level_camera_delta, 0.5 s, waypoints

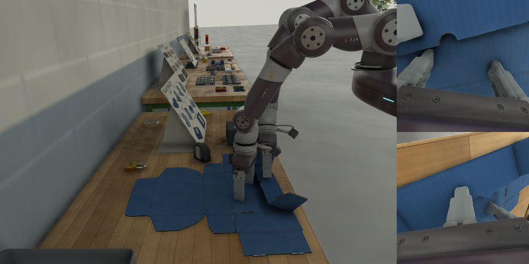R 198 468 879, -7 85 -53, 2 -53 -85, 0. L 122 491 838, -1 100 0, -41 0 -91, 94. Base. Camera 505, -1 34 94, 100 4 0

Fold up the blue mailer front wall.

R547437531513502503500 L504513499499501499500 B500500500
